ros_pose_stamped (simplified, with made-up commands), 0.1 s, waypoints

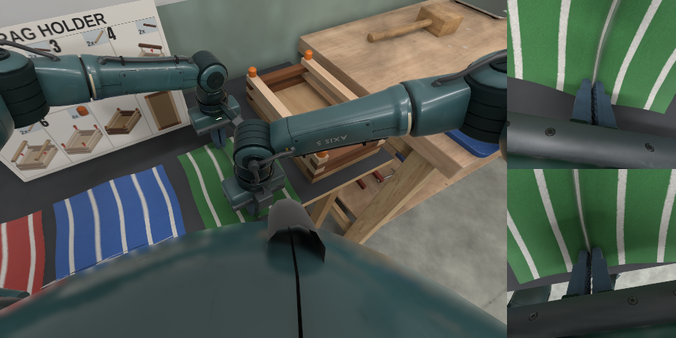R 346 37 14, 0 0 -100, 58 -81 0, 5. L 523 148 14, 0 0 -100, -58 82 0, 4. Base. Head 7 54. Camera 101 8 506, 58 7 -81, 12 -99 0
right_pose: {position: {x: 0.3459, y: 0.0371, z: 0.0136}, orientation: {x: -0.952, y: -0.305, z: -0.001, w: 0.001}}
right_gripper: {position: 0.0045}
left_pose: {position: {x: 0.5225, y: 0.1482, z: 0.0135}, orientation: {x: -0.302, y: 0.953, z: 0.000, w: 0.002}}
left_gripper: {position: 0.0039}
base: {forward: 0.0000, left: 0.0000, turn_left: 0.000}
head: {pan: 0.119, tilt: 0.951}

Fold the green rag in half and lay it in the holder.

right_pose: {position: {x: 0.3464, y: 0.0361, z: 0.0113}, orientation: {x: -0.953, y: -0.304, z: 0.003, w: 0.001}}
right_gripper: {position: 0.0000}
left_pose: {position: {x: 0.5219, y: 0.1487, z: 0.0112}, orientation: {x: -0.306, y: 0.952, z: -0.002, w: -0.001}}
left_gripper: {position: 0.0000}
base: {forward: 0.0000, left: -0.0002, turn_left: 0.000}
head: {pan: 0.117, tilt: 0.950}
